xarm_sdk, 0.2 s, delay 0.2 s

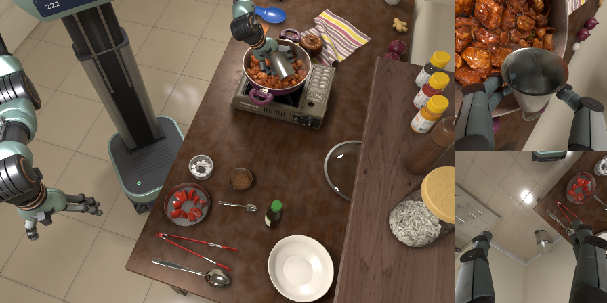R 657 -236 1163, 0 0 -100, 0 100 0, 126, tips 0 -75 146, 12 74 147, -12 74 147. L 329 559 971, 20 54 -81, 24 78 58, 59, tips 0 42 145, 12 -34 146, -12 -34 146. Camera 1066 5 1938, -45 20 -87, 44 90 -3
right.set_servo_cartesian([656.7, -236.2, 1162.5, -179.9, -0.1, 180.0])
right.set_gripper_position(850)
right.move_thumb(0.0, -74.9, 145.6)
right.move_index(11.5, 73.6, 146.7)
right.move_middle(-11.5, 73.6, 146.7)
left.set_servo_cartesian([328.6, 558.9, 971.2, 144.6, 1.6, 161.6])
left.set_gripper_position(397)
left.move_thumb(0.0, 41.7, 145.1)
left.move_index(11.5, -34.2, 146.3)
left.move_middle(-11.5, -34.3, 146.3)

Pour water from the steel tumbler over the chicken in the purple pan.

right.set_servo_cartesian([656.5, -236.3, 1162.7, -179.9, -0.1, 180.0])
left.set_servo_cartesian([327.7, 559.2, 970.0, 143.4, 4.5, 161.5])
left.set_gripper_position(298)
left.move_thumb(0.0, 3.9, 134.1)
left.move_index(11.5, -5.0, 138.2)
left.move_middle(-11.5, -5.0, 138.2)
